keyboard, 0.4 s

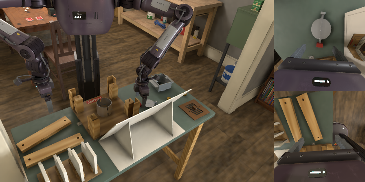R -368 682 725, 0 100 0, -57 0 82, 110. L 87 801 918, 0 100 0, 32 0 -95, 95. Base. Camera 846, 5 62 78, 100 -8 0

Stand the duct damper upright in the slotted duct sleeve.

L> f3 x40
